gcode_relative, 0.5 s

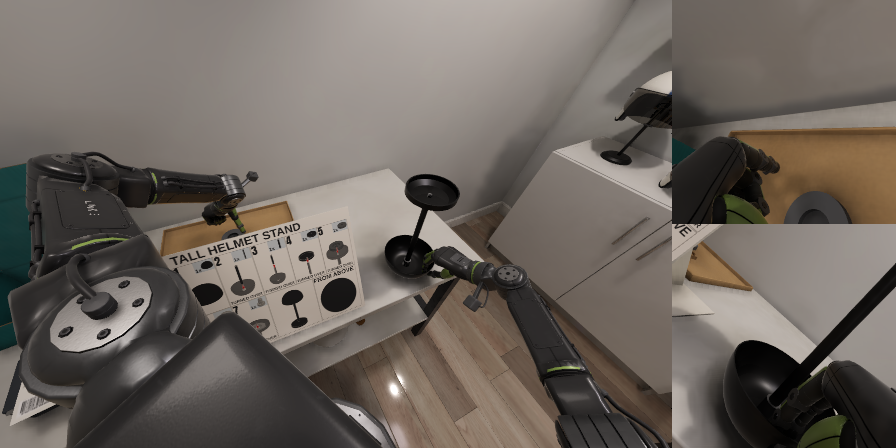R 571 69 50, 9 35 -93, 25 90 37, 0, tips 14 38 124, 23 50 124, 7 52 126, -10 43 56, -22 41 51. L 317 677 80, 1 -1 -100, 17 -99 1, 72, tips 16 13 123, 15 -104 124, 6 -44 75, -10 -40 67, -22 -39 62. Base. Head 37 46. Camera 87 52 673, 55 41 -73, 60 -80 0

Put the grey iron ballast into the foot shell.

T1 G91 G1 X0.0 Y0.0 Z0.0 A0.0 B0.0 C0.0 S0.5
T2 G91 G1 X-2.1 Y0.0 Z-10.7 A-0.1 B0.1 C5.5 S63.3
T2 M100 (thumb) -0.4 -6.8 1.4
T2 M100 (index) 0.1 8.7 2.2
T2 M100 (middle) -0.4 0.0 -2.3
T2 M100 (ring) 0.0 -1.1 -2.2
T2 M100 (little) -0.3 0.0 -1.4
